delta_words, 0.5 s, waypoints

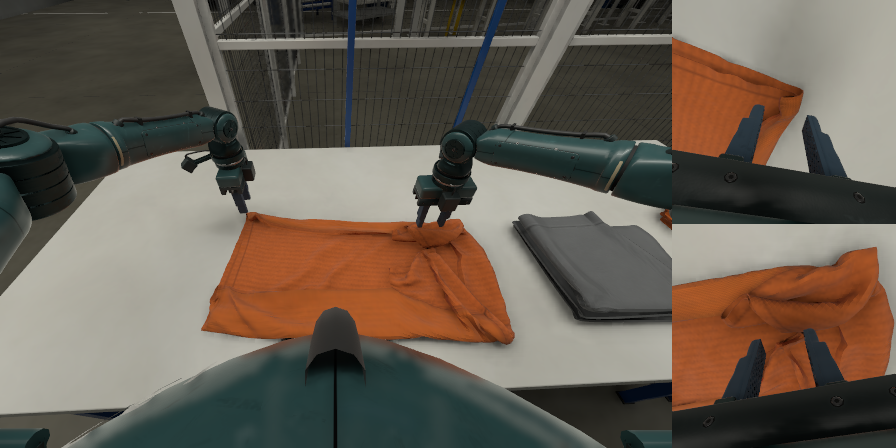R 224 453 416, -1 100 1, 100 1 5, 41. L -237 463 492, -1 100 -1, -9 1 100, 41. Base. Head 0 48. Camera 1342, 0 74 67, 100 0 0

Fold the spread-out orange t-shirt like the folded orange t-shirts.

R left 8 down 51 away 1 ccw 3 L right 4 down 49 away 9 cw 3 open 3 B500500500 E500500
